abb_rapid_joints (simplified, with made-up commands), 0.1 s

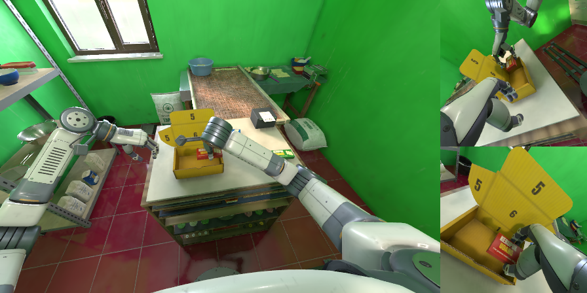R joints 50 17 -53 111 20 -102 55, 542 -29 118, 3 0 -100, 100 4 3, 44, tips 15 15 124, 23 75 125, 7 74 125, -10 42 56, -22 42 51. L joints 44 43 -27 96 91 -89 -46, 531 211 141, 2 -10 -99, -16 98 -10, 36, tips 15 -21 124, 23 -72 125, 6 -73 125, -10 -40 66, -21 -39 60. Torso joints 720. Base. Head -9 46. Camera 130 -12 572, 69 -10 -72, -15 -99 0
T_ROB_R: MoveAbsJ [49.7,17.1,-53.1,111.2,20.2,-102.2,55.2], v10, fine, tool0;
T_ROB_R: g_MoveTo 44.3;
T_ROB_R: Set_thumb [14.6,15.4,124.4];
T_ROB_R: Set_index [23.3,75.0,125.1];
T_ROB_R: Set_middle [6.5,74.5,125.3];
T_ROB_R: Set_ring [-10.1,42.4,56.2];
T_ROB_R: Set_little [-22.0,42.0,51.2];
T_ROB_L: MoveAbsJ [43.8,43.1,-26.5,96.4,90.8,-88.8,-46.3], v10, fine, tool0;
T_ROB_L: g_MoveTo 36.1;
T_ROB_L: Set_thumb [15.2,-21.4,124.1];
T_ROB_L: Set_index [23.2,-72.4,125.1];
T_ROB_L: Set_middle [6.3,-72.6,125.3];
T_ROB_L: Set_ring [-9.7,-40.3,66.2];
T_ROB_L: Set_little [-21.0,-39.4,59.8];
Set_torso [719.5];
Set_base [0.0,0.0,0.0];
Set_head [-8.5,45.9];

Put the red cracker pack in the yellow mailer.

T_ROB_R: MoveAbsJ [51.6,11.5,-58.5,104.1,17.7,-99.2,58.9], v300, fine, tool0;
T_ROB_R: g_MoveTo 29.7;
T_ROB_R: Set_thumb [15.1,27.2,123.1];
T_ROB_R: Set_index [22.7,69.6,124.3];
T_ROB_R: Set_middle [6.4,68.6,124.0];
T_ROB_R: Set_ring [-10.6,41.9,56.7];
T_ROB_R: Set_little [-21.7,42.0,51.2];
T_ROB_L: MoveAbsJ [43.9,43.0,-26.5,96.4,90.8,-88.8,-46.3], v10, fine, tool0;
T_ROB_L: g_MoveTo 35.8;
T_ROB_L: Set_thumb [15.2,-21.2,123.9];
T_ROB_L: Set_index [23.2,-73.1,125.3];
T_ROB_L: Set_ring [-9.9,-40.3,65.3];
T_ROB_L: Set_little [-20.7,-39.4,59.9];
Set_head [-8.4,45.9];
